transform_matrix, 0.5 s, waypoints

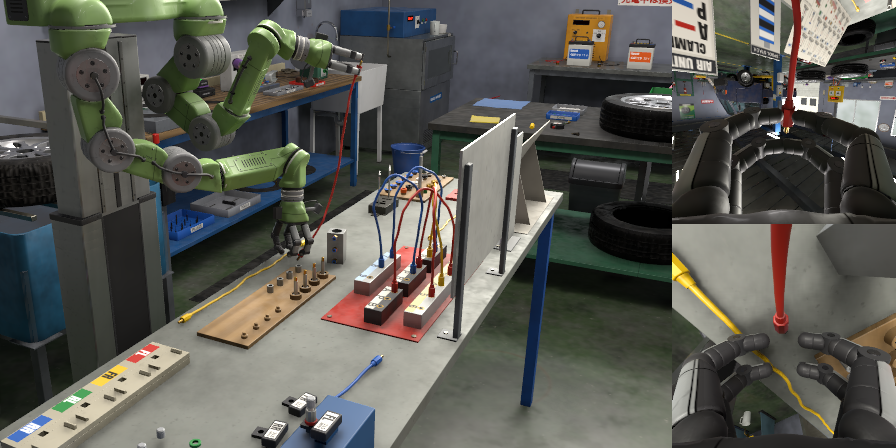R 353 180 14, 7 -16 -99, 87 -47 13, 27, tips 18 -21 131, 18 22 130, -18 21 130, -18 -21 131. L 459 362 502, 71 66 -26, -68 73 0, 8, tips 17 15 132, 18 -9 132, -18 -5 130, -18 5 131. Base. Camera 1257 -1299 720, -44 84 -34, 89 46 1
right matrix: 0.480 0.875 0.066 0.353 0.871 -0.466 -0.156 0.180 -0.106 0.132 -0.986 0.014; gripper: 0.027; thumb: 0.018 -0.021 0.131; index: 0.018 0.022 0.130; middle: -0.018 0.021 0.130; ring: -0.018 -0.021 0.131
left matrix: -0.186 -0.682 0.708 0.459 -0.178 0.732 0.658 0.362 -0.966 -0.003 -0.257 0.502; gripper: 0.008; thumb: 0.017 0.015 0.132; index: 0.018 -0.009 0.132; middle: -0.018 -0.005 0.130; ring: -0.018 0.005 0.131
base: 0.000 0.000 0.000

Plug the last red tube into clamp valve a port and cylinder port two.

right matrix: 0.478 0.876 0.060 0.361 0.872 -0.466 -0.149 0.194 -0.102 0.123 -0.987 0.010; gripper: 0.028; thumb: 0.019 -0.022 0.131; middle: -0.018 0.022 0.130; ring: -0.018 -0.021 0.130
left matrix: -0.187 -0.681 0.708 0.460 -0.177 0.732 0.658 0.362 -0.966 -0.003 -0.257 0.502; gripper: 0.000; thumb: 0.019 -0.006 0.114; index: 0.013 0.021 0.105; middle: -0.018 0.024 0.105; ring: -0.018 -0.024 0.105
